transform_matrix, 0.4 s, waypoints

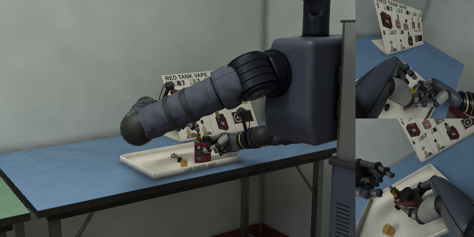R 510 -3 51, 54 73 -42, 80 -60 0, 23, tips 15 27 124, 23 65 126, 7 66 125, -10 43 56, -22 42 51. L 529 23 133, -47 -67 -57, -80 60 -6, 19, tips 15 -23 124, 15 -71 126, 6 -44 73, -10 -41 65, -21 -39 59. Base. Camera -810 1141 532, 77 -60 -21, -62 -79 -2
right matrix: 0.253 0.803 0.540 0.510 0.339 -0.596 0.728 -0.003 0.906 -0.001 -0.423 0.051; gripper: 0.023; thumb: 0.015 0.027 0.124; index: 0.023 0.065 0.126; middle: 0.007 0.066 0.125; ring: -0.010 0.043 0.056; little: -0.022 0.042 0.051
left matrix: -0.386 -0.797 -0.465 0.529 -0.428 0.601 -0.675 0.023 0.817 -0.061 -0.573 0.133; gripper: 0.019; thumb: 0.015 -0.023 0.124; index: 0.015 -0.071 0.126; middle: 0.006 -0.044 0.073; ring: -0.010 -0.041 0.065; little: -0.021 -0.039 0.059
base: 0.000 0.000 0.000

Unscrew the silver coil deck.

right matrix: 0.254 0.803 0.540 0.510 0.339 -0.596 0.727 -0.003 0.906 -0.002 -0.424 0.051; gripper: 0.008; thumb: 0.019 0.058 0.113; index: 0.021 0.047 0.120; middle: 0.006 0.051 0.118; ring: -0.010 0.042 0.056; little: -0.021 0.041 0.051
left matrix: -0.596 -0.700 -0.394 0.528 -0.506 0.708 -0.493 0.021 0.624 -0.095 -0.776 0.133; gripper: 0.018; thumb: 0.015 -0.024 0.123; index: 0.015 -0.070 0.126; middle: 0.006 -0.044 0.074; little: -0.021 -0.039 0.060
